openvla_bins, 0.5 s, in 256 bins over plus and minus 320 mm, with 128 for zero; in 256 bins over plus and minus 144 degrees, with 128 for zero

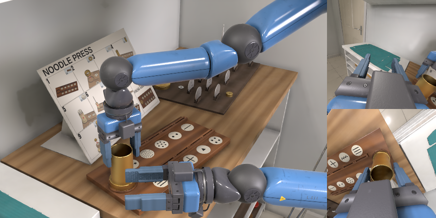R -105 116 913, -1 87 50, -83 27 -49, 68. L -61 150 694, -100 3 -8, -8 -50 86, 63. Base. Camera 670, 1 -86 -50

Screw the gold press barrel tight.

128 128 128 128 120 123 122 128 128 128 128 128 128 171 128 128 128
